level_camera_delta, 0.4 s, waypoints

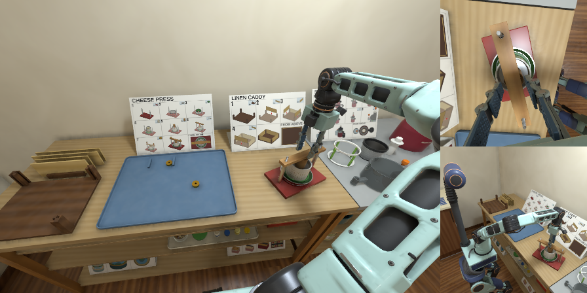R 347 456 533, 0 100 -1, 45 -1 -89, 46. Base. Head -7 40. Camera 631, 0 64 77, 100 0 0

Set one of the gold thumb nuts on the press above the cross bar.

R435448493500470500500 B500500500
